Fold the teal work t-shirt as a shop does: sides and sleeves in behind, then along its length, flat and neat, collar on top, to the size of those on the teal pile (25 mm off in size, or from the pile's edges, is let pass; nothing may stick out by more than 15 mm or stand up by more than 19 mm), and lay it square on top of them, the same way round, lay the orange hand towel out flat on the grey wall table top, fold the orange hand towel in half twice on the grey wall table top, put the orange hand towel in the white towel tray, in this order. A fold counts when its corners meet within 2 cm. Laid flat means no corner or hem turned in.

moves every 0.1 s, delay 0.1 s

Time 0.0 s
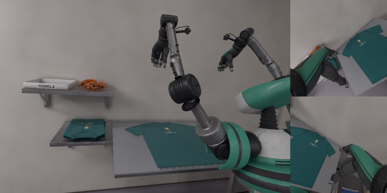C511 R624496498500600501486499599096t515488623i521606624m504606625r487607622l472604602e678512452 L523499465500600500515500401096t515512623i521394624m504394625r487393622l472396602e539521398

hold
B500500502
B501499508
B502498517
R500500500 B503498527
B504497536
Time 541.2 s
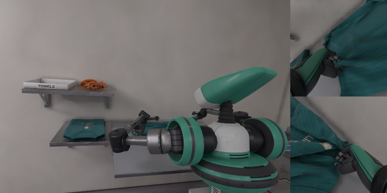C511 R622631600498600503464497593008t516540622i521561624m504563624r487561622l472563609e663575499 L502633535500600502527502404011t515461622i521436624m504435624r488437622l473436609e476594432

Rt502516493i500491497m500495499 Lt502482492i499510497m500506499r500501500
Rt502519490i499488495m500494498r500499500l500499500 Lt502480490i499512496m500506498r500501500l500501500
R501505499t502519490 Lt503480490i500513496m500506498r500502500l500501500
Rt502520489i499487495r500499500 Ll500501500
R501506500i500486495m501494498l500499500 Lt503480490m500506499l500502500
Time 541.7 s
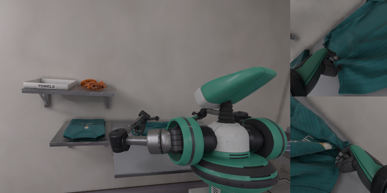C511 R622631600498600503464497593000t516546621i520560624m504561623r487559622l472561609e663575499 L502633535500600502527502404001t516454621i521438624m504438623r488439622l473437609e476594432

Rt503520489r500499500 Li499514495r500501500
Lt503479489i499515495r500501500
L500506500m501506498r500502500l500501500
hold
Ri499485495 Ll500501500
Lm500506498
Rt503520490r500499500l500499500
Rt503521489m500494498 Li499516495
R501504500499501499500 L500504500
R501501499i500484494r500499500 L500501500m500507498l500501500
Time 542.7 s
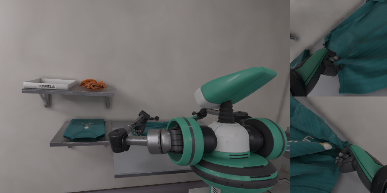C511 R622631600498600503464497593000t516547621i520559624m504560623r487557622l472559609e663575499 L502633535500600502527502404000t516454621i521439624m504439624r488442622l472440609e476594432

R502494499m500494498l501499500 L498495501498500500500t503477488r500501500
R503487498500501500500t503521489 L497488501i500516494
R503478496501502500500m500494498 L496479503i500517494m500507497r500502500l500501500
R505473493502502500500t503522489 L495473504500501500500
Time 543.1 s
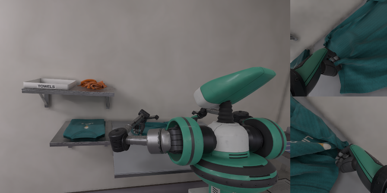C511 R622629600499600502465497594000t516547621i521559625m504559624r487556622l473558609e664573499 L501631535500600501527501404000t516455621i521439625m504440624r488442622l472440609e476594432

R505471490503502500500 L493471506501501500500
R507472488503502501500t503522488m501493498r500499500l500499500 L491471508502501501500t502476487
R507472486503502501500i499483494 L490472510503501501500
R508472485503503501500e523483488 L489471511505501501500
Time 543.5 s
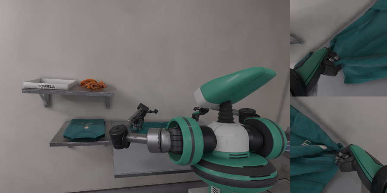C511 R625618597499600507468493595000t517547621i521560625m504559624r487556622l473558609e673567496 L498620537500600502526502403000t517455621i522439625m503440624r488443622l472441609e476591435

R507472483503503501500t502523488i499482493m500493497r500499500 L490472509505501501500l500501500
R507472482503502501500l500499500 L490472507505500501500
R507472482503502501500m500493497r500499500 L492472503505500501500
R507472482502502501500t502523487m500492497 L493472500504501501500
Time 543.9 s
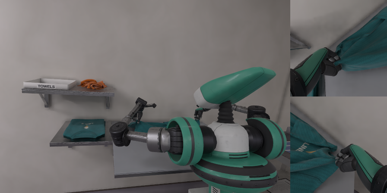C511 R628606590498599512472488595000t517547621i522560625m504558624r487555622l473557609e682561491 L494608541498600508525509403000t517454621i522439625m503440624r488443622l472442609e477588436

R507472482502502501500i498481493r500499500 L494472496503501501500
R506471482502501501500 L494471494503500501500e495489494
R506471481502502501500t503524487l500499500 L495472491503500501500
R506471480502502500500i499481492e513490486 L496471490504501501500
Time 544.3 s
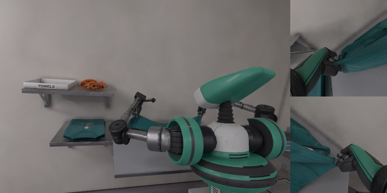C511 R631595583496599516475484595000t516547622i521560626m504558625r487554622l473556609e690558485 L491597541497599513524514404000t517454621i522439625m503440624r488443622l472442609e475584435

R507472479502502500500r500499500 L496472488503501501500
R507472479502501500500 L496473487503501501500
R506473479502501501500 L498473486503500500500
R506474479502501501500 L498473486503500500500
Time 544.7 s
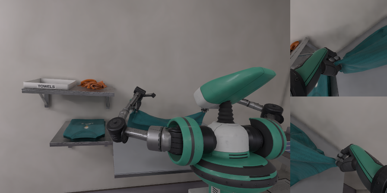C511 R633583575496598519477480595000t516547622i520560626m504558625r487553622l473555609e696555479 L490586536495598518522518404000t517454621i522439625m503440624r488444622l472442609e474581432

R505474477 L500474486502500500500
R506475477502500500500 L500475485502500501500
R505476476 L501476484502500501500
R506477476502500500500 L501477483502501500500
